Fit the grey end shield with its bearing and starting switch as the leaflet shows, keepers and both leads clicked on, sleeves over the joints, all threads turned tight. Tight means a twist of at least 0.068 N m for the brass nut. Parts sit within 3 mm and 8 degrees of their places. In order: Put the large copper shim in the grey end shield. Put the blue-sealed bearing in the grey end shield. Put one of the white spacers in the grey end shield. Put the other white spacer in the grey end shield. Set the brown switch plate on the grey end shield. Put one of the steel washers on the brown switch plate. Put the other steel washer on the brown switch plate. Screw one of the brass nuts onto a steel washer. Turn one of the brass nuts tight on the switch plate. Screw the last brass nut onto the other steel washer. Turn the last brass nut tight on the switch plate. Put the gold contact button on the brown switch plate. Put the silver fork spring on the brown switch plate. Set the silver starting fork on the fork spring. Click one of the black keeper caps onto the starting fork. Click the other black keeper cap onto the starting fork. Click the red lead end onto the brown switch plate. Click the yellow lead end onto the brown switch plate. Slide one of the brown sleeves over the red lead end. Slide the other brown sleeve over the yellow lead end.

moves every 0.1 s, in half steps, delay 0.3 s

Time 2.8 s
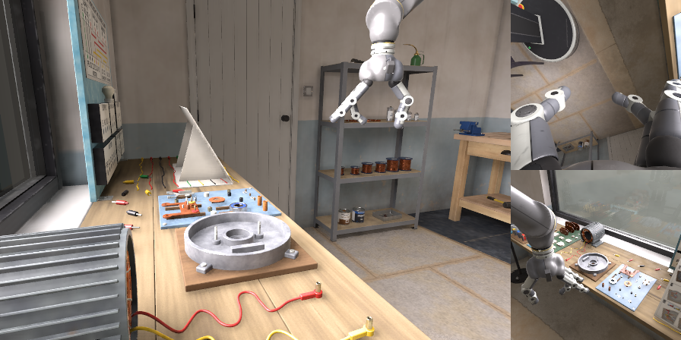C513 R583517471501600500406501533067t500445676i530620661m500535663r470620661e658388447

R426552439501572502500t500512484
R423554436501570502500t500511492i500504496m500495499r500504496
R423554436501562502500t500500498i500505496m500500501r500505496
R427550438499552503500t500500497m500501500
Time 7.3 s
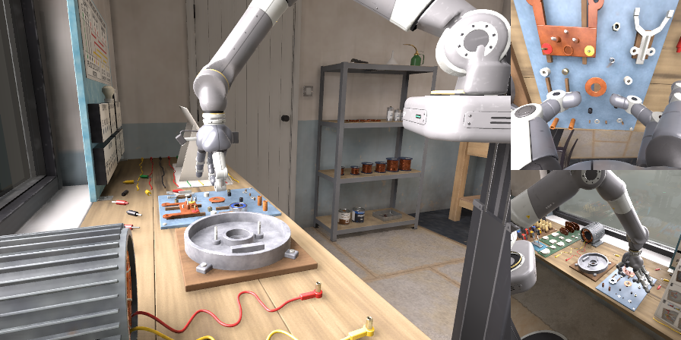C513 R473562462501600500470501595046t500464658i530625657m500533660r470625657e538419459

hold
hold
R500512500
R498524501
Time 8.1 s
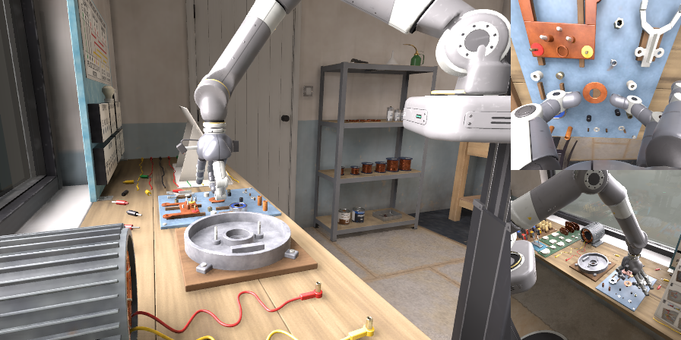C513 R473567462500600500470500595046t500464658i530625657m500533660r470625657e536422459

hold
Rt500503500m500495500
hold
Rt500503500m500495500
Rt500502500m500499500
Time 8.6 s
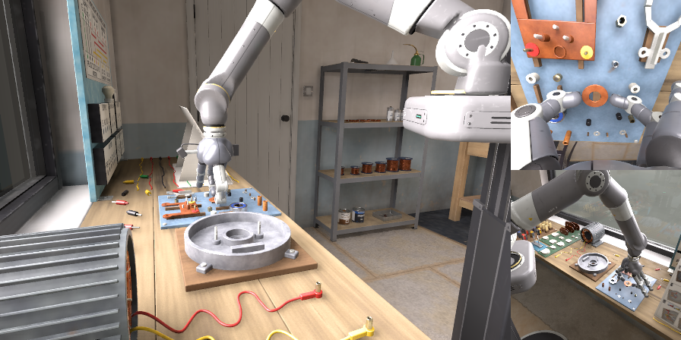C513 R473568462500600500470500595045t500465658i530625657m500532660r470625657e536423459

Rt500505499i500498502m500495498r500498502
Rt500504500i500500501m500498500r500500501
Rt500504499i500498502m500494498r500498502
Rt500508497i500494505m500487495r500494505
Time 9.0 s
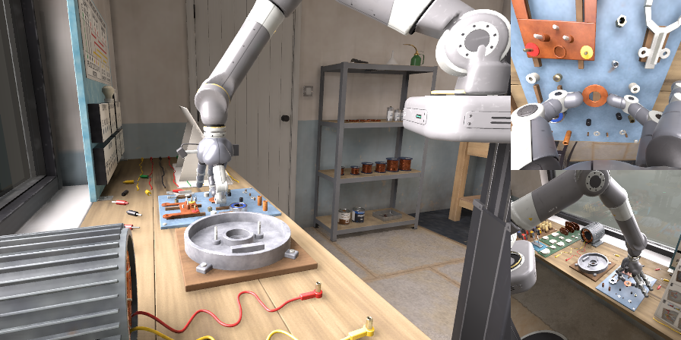C513 R473568462500600500470500595038t500467658i530625657m500528660r470625657e536423459

Rt500510495i500491507m500482492r500491507
Ri500491507m500483492r500491507
Ri500494504m500483493r500494504
Rt500509496i500497502m500485494r500497502
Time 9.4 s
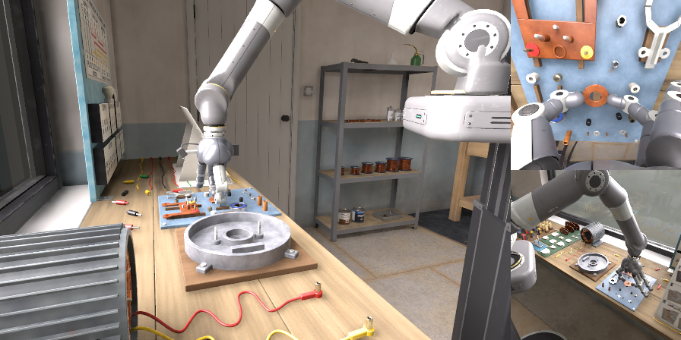C513 R473568462500600500470500595036t500469658i530619662m500528660r470619662e536423459

hold
R502498499t500508496i500501500m500487494r500501500
R502490499m500488495
R500478500t500507497i500501499
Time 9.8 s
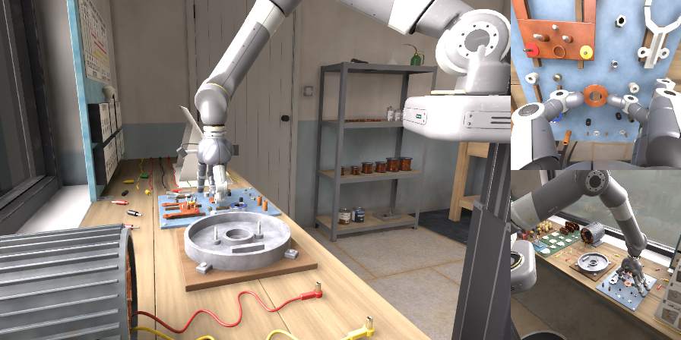C513 R473568462500600500470500595036t500469659i530607671m500528660r470607671e536422459

R503466486i500499500m500489496r500499500
R512460461500502500500t500506497i500497502r500497502e517466482
R518464430500506500500i500495503r500496502e515462466
R525474408500508500500i500495503m500490496r500495503e509464448
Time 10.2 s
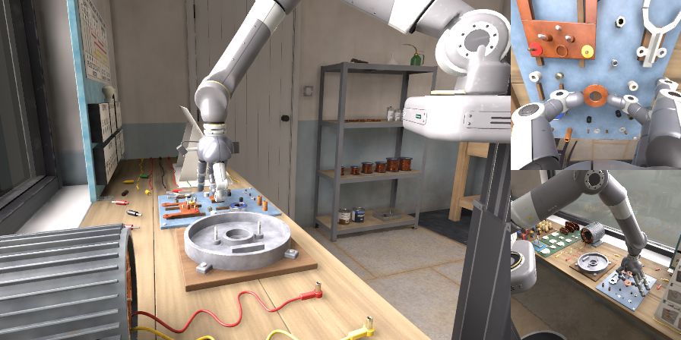C513 R473564462500600500470500595036t500469659i530608670m500528660r470608670e538419458

R528482395500508500500i500498501r500497501e505468439
R530486391501508497500i500498501r500497501e505472436
R530486391499510498500r500497501e505476436
R529486392500512500500t500505497i500498501m500491496r500495502e508476437
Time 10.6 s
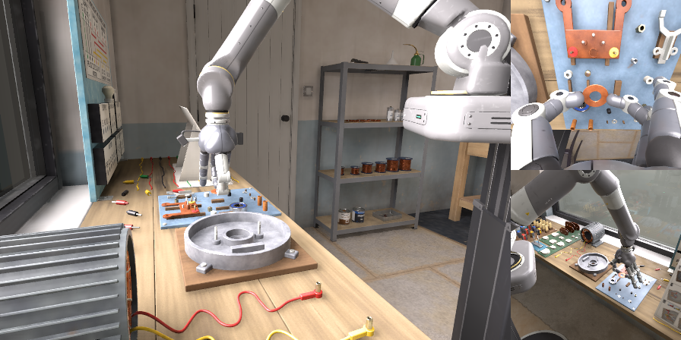C513 R478557445499600500474500597036t500469658i530603673m500528660r470603673e541411448

R530486391500510500500r500495502
R530486391499508498500
R529494396499508498500
R526506403499508498500
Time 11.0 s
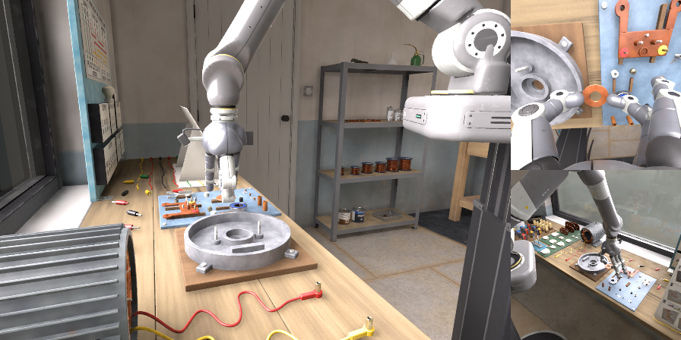C513 R484554421500600500482499598036t500469658i530601674m500528660r470598675e542405433

R520522426499506498500
R510536462t500506498i500498500m500490496r500498501
R502536489498502501500
R502524499i500498501
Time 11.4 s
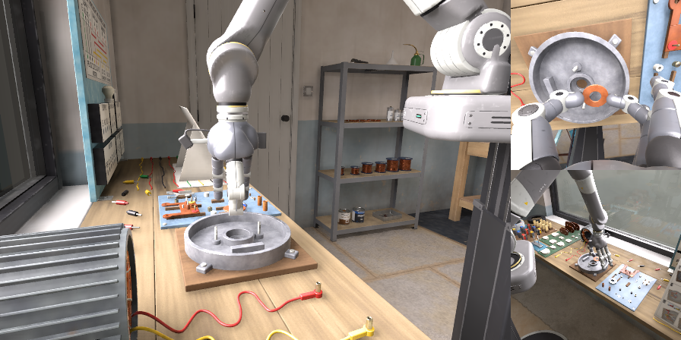C513 R491554398501600500489500599036t500469658i530601674m500528660r470596676e543405420

R503518501i500494503
R502516503
Ri500495502r500496502
hold
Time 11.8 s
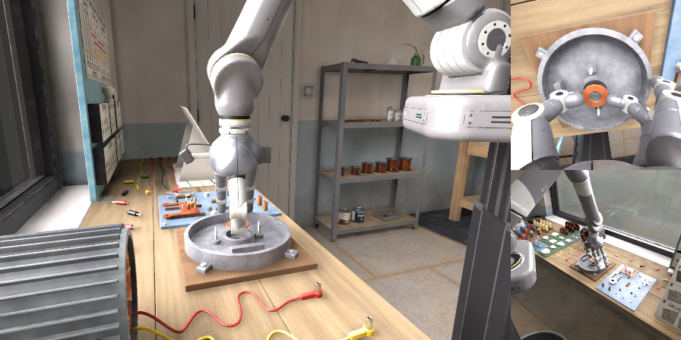C513 R491559395500600502490498599036t500468658i530601673m500527660r470598674e541408416

Ri500494503
Ri500512493r500513492
Ri500514492r500514492
Ri500513492r500514492
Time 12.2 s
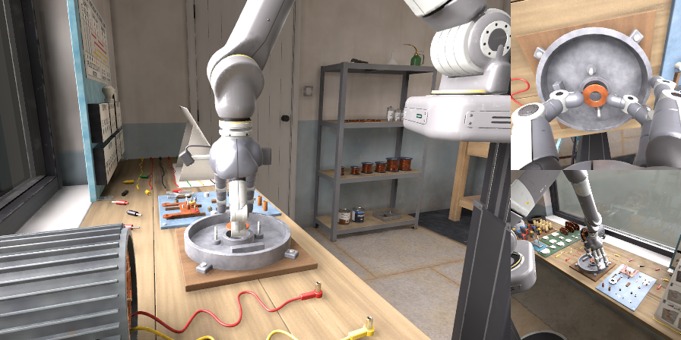C513 R491560395500600504490496599036t500468658i530600673m500527660r470598674e541408415

Ri500513491m500491496r500513491
Ri500512490r500513490
Ri500511491r500512491
Ri500505496
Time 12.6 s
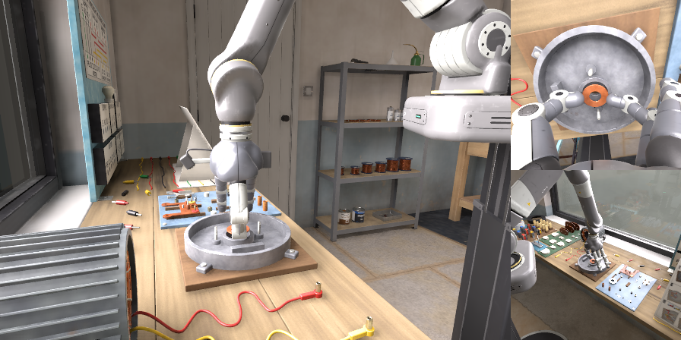C513 R492561396501600500490500599036t500468658i530618663m500528660r470615664e540409417

Ri500505496r500504497
R500500500
hold
hold
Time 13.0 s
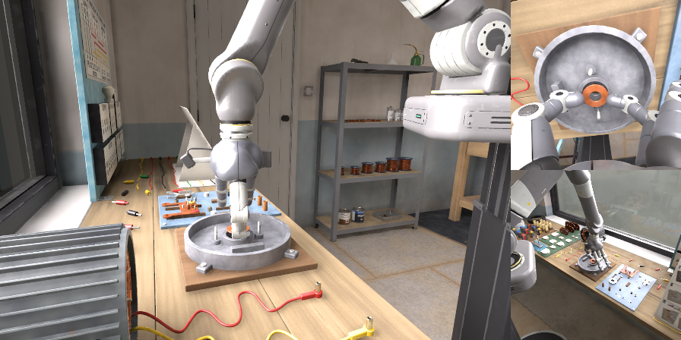C513 R492561396500600500490500599036t500468658i530625657m500528660r470625656e540409418

R500504500
R499508498501500497500
R499510498
R498508501502500499500
R500504500502500499500
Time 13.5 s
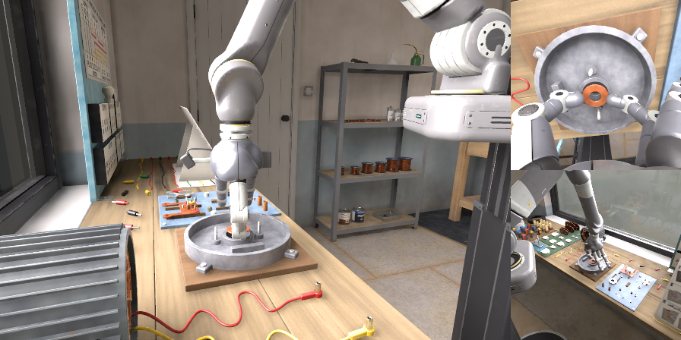C513 R492562395501600500490500599036t500468658i530625657m500528660r470626656e539410418

hold
hold
hold
R501500502t500503499m500495498
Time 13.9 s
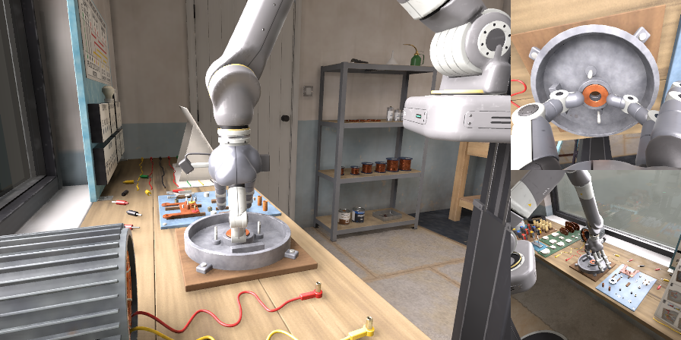C513 R491563395502600501490500599036t500468658i530625657m500528660r470626656e538411417

Rt500499500i500501500m500499500
Rt500498500m500502500
Rt500497500m500503500
R500500500t500495500m500506500
Rt500497500
Rr500499501
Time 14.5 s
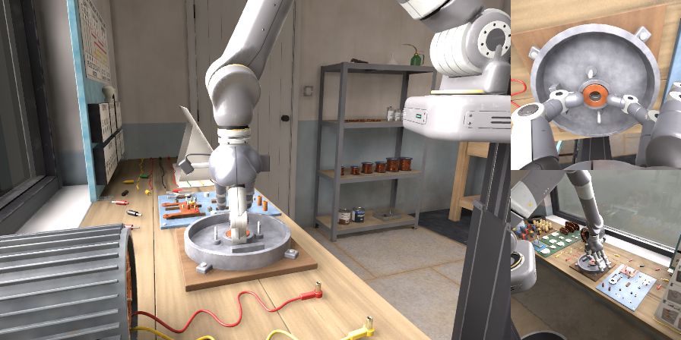C513 R491563395502600501490500599037t500468658i530625657m500528660r470626656e538411417

Ri500499500
R500490500
R500472500
R499460517
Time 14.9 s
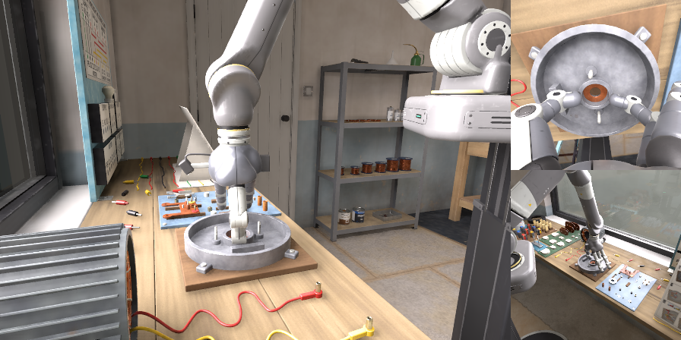C513 R491563395502600501490500599045t500464658i530625657m500533660r470625656e538411417

R498458544i500501500
R495474575500498500500e515480555
R495498600500496500500
R494514613498496501500
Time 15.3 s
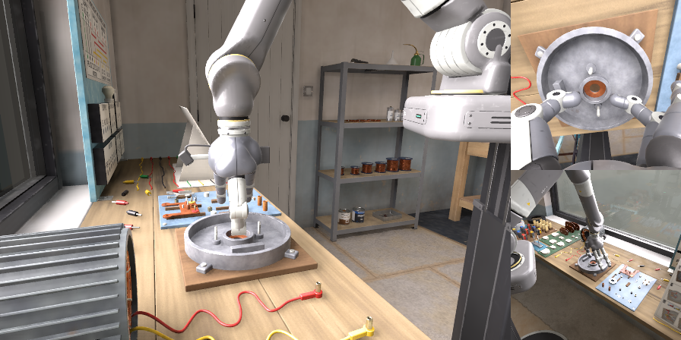C513 R491557398502600501490500599046t500464658i530624657m500533660r470625657e542406421

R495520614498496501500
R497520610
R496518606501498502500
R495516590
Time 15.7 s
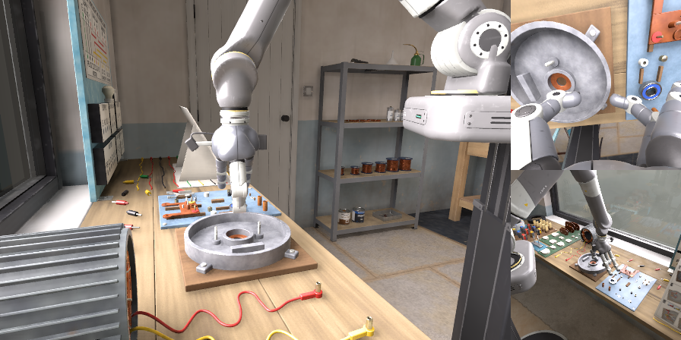C513 R490557420501600500487500599046t500464658i530625657m500533660r470625657e542406436

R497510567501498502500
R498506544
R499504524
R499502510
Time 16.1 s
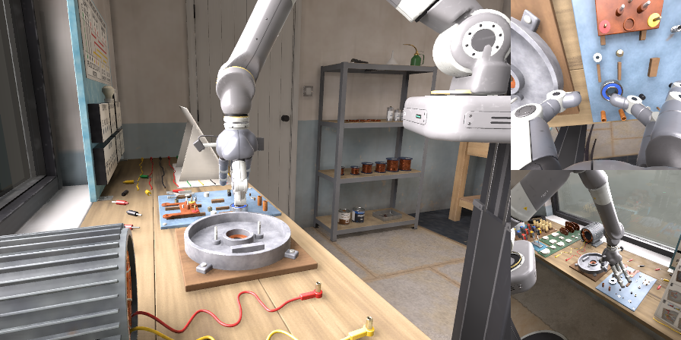C513 R489561442500600500485500599046t500464658i530625657m500533660r470625657e542408447

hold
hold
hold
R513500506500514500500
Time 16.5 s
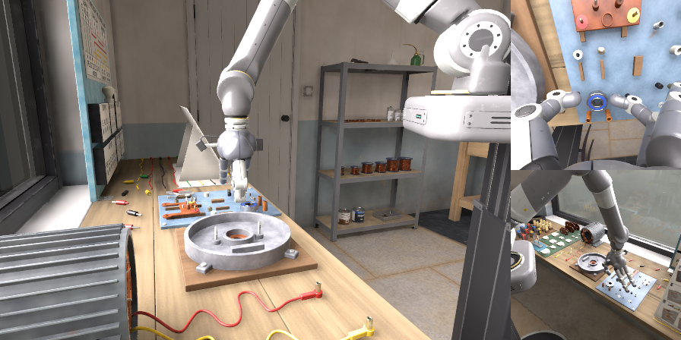C513 R489561447500600500485500599046t500464658i530625657m500533660r470625657e542409448

R526500509500526500500e509490503
R530500509500528500500
R527500511500524500500
R517500508
R511500502500504500500
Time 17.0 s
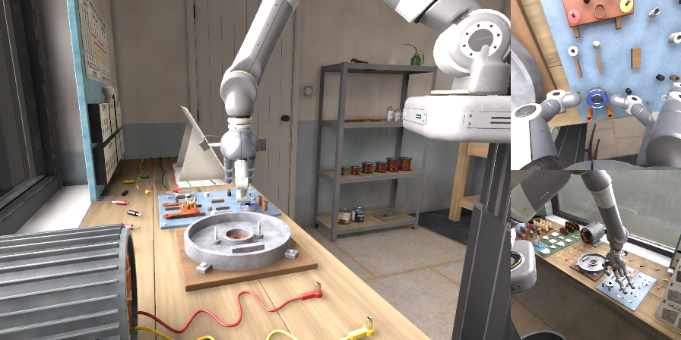C513 R492561448500600500497500600046t500464658i530625657m500533660r470625657e544407448

R506500501
hold
hold
R500512500
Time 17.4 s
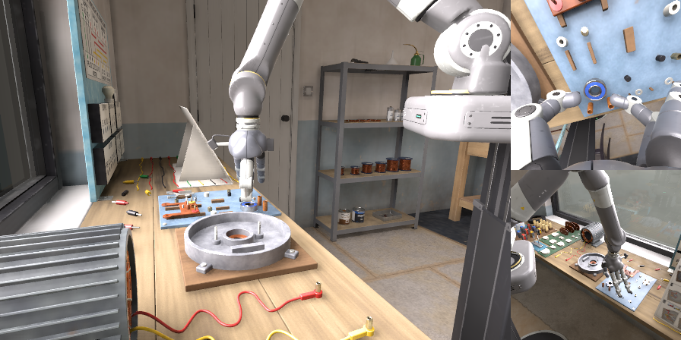C513 R496561449500600500506500600046t500464658i530625657m500533660r470625657e545406448

R503524501
R503526501
R500520500
R500512500
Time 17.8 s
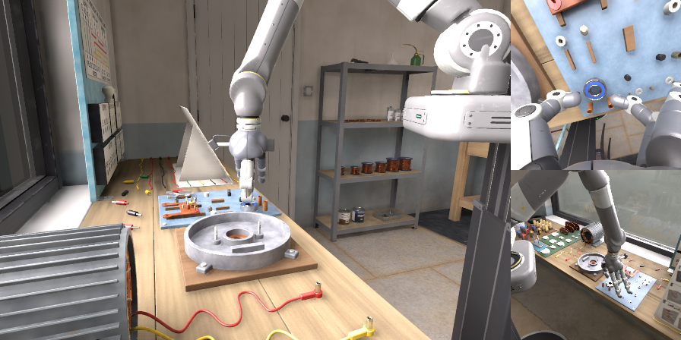C513 R496563449500600500506500600046t500464658i530625657m500533660r470625657e543408448

hold
hold
hold
Rt500504500m500495500
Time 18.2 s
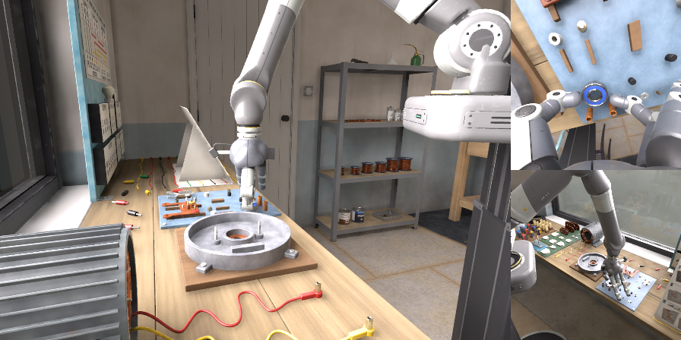C513 R496567449500600500506500600046t500464658i530625657m500533660r470625657e541410448

hold
Rm500495500
Rm500499500
Rt500505498i500498501m500494497r500498502
Rt500510496i500495504m500485493r500495505
Rt500516493i500492506m500477488r500493506
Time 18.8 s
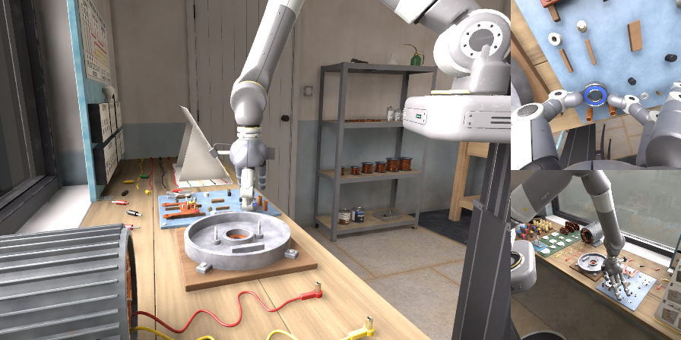C513 R496567449500600500506500600038t500467658i530625657m500529660r470625657e541410448

Ri500492506r500492507
Ri500492506m500476488r500492506
Ri500492505m500477489r500492506
R500498500i500492505m500478490r500492506
R500494500t500514493i500492505m500479490r500492505
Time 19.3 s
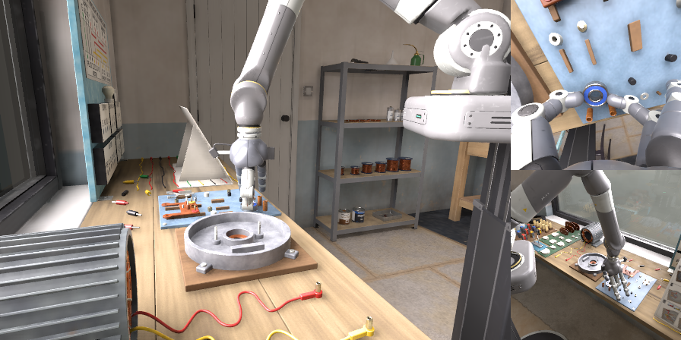C513 R496567449500600500506500600038t500468659i530615664m500529660r470616664e541410448

R500482500t500514494i500492505m500480491r500494504
R500464500t500513494i500492504r500497502
R498454479500498500500i500492504m500481491r500496502
R495454443t500512494i500493504m500481492r500497501
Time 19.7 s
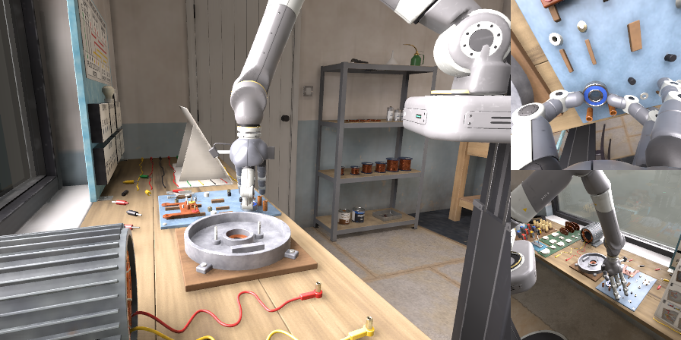C513 R496566449500600500506500600038t500468659i530607669m500529660r470607670e543409448

R492468409500498500500m500482492r500498501
R490486389500496500500i500495503r500497502
R489496382r500495502e489502437
R488498381499496498500i500498501r500497502e488506438
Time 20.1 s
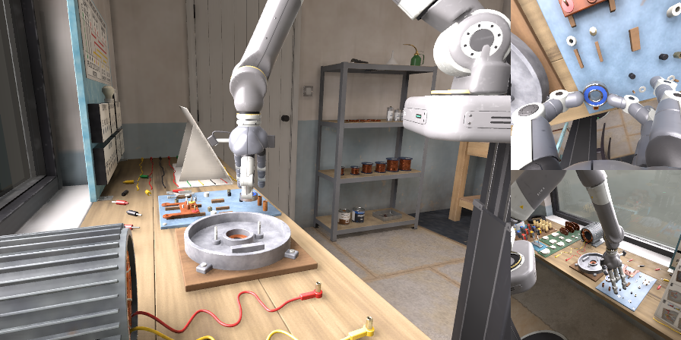C513 R496557441500600500505500600038t500468659i530598674m500529660r470603673e546402441

R490498384499496498500e489508437
R491500390500496500500m500483492r500498501e490510439
R492502409t500511495r500500499e493512450
R493506432e492512462
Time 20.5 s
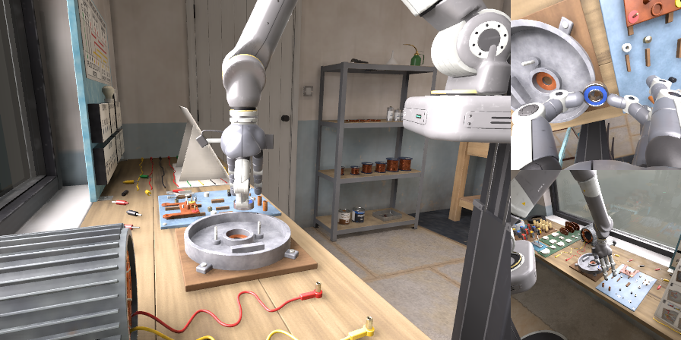C513 R493556412500600500502500600038t500468659i530595676m500529660r470601674e544403426

R497508459r500499500e493510478
R499508484r500495502
R501508497
hold
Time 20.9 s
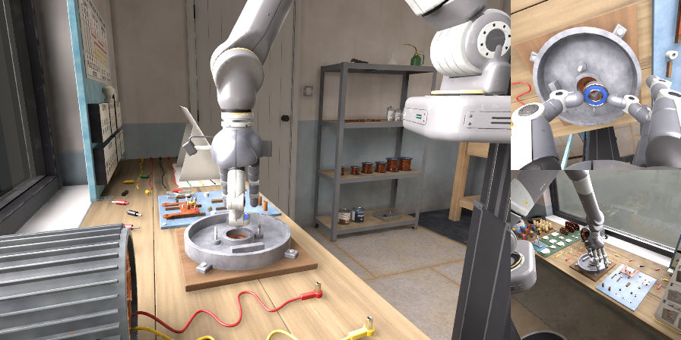C513 R492557396500600501501499600038t500468659i530595676m500529660r470600674e542406417

hold
hold
Ri500508496m500483493r500508496
Ri500514492r500514492
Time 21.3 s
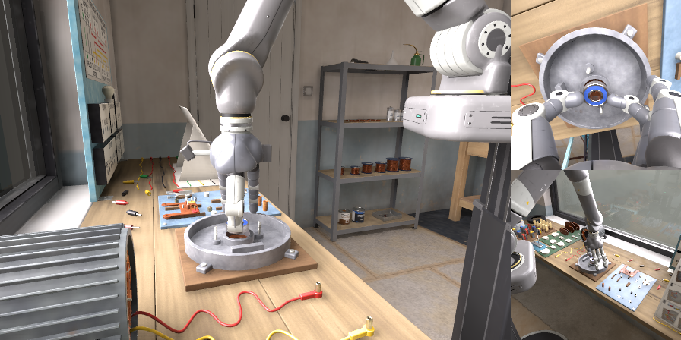C513 R491558395500600501501499600038t500468659i530595676m500529660r470595676e542407417

Ri500514492r500514492
Ri500513492r500513492
Ri500513491r500513491
Ri500513491r500513491
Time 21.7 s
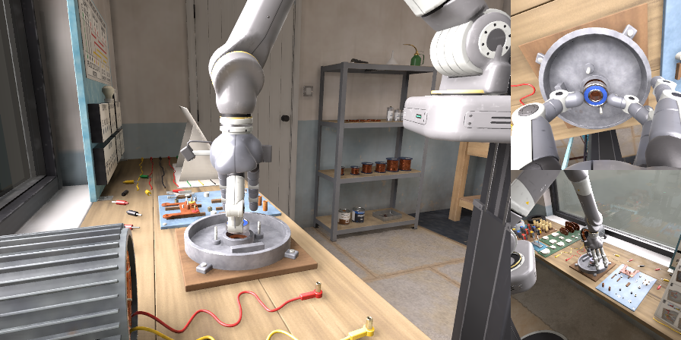C513 R491558395500600500501500600038t500468659i530606670m500529661r470606670e542407417

Ri500510492r500511492
Ri500508494r500508493
hold
hold
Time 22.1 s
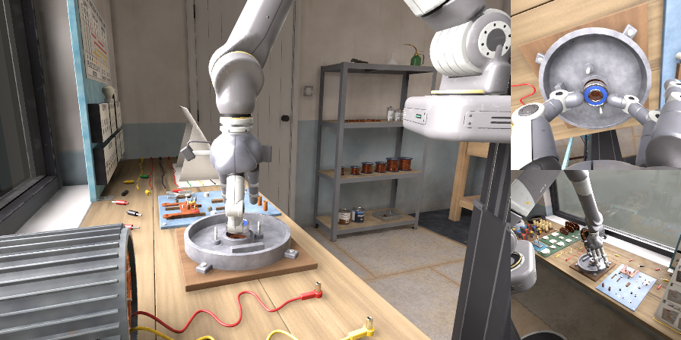C513 R491558395500600500501500600038t500468659i530621660m500529661r470622659e542407417

R502504499
R502510499
R502514499501498502500
R500514500
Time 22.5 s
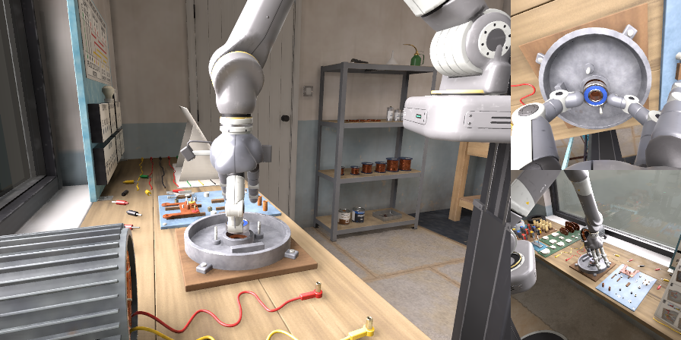C513 R492559395500600500501500600038t500468659i530625656m500529661r470621660e542407417

R501512502501500502500
R500512500
hold
R500502500
